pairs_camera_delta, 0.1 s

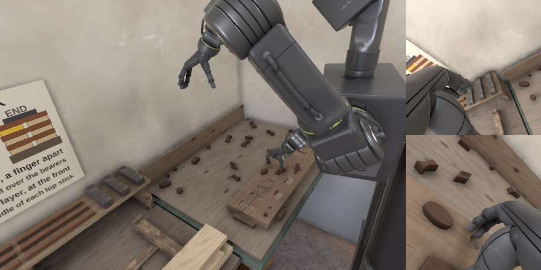R 360 151 1227, 9 86 50, -69 -31 65, 52, tips 13 5 105, 20 70 105, 6 70 105, -8 34 55, -18 33 50. L -13 -161 781, 12 87 47, 90 11 -42, 81, tips 13 10 103, 18 -89 104, 3 -90 105, -11 -90 102, -24 -88 86. Base. Camera 837, -11 -87 -47

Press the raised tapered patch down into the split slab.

R: position x=-1 y=+6 z=+2 rotation rx=+1.2 ry=-0.5 rz=+0.7 grip=+5 thumb thumb_x=+6 thumb_y=-5 thumb_z=+0 index index_x=+0 index_y=+0 index_z=+0 middle middle_x=+0 middle_y=+0 middle_z=+0 ring ring_x=+0 ring_y=+0 ring_z=-1 little little_x=+0 little_y=+0 little_z=-1 | L: position x=-1 y=+0 z=+2 rotation rx=-0.1 ry=+0.0 rz=+0.0 | base forward=+0 left=+0 turn_left=+0.0
